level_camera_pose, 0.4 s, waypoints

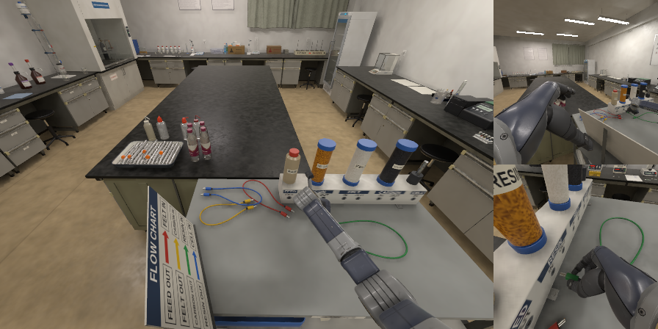R 290 659 548, -10 83 54, 99 14 -3, 3, tips 17 34 125, 16 60 125, 7 45 62, -10 43 55, -22 41 51. L -440 253 144, 71 61 35, 0 50 -86, 96, tips 15 12 123, 21 -106 124, 4 -106 125, -13 -107 122, -28 -104 102. Base. Head 0 38. Camera 704, 0 61 79, 100 0 0
R572665387490583554599514497003t500500500i500500500m500500500r500500500l500500500 L390563286571561535500550414096t500500500i500500500m500500500r500500500l500500500 B500500500 E500500

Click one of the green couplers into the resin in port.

R572665391489583554599514498000t501512496i501488495m500500501l501499501
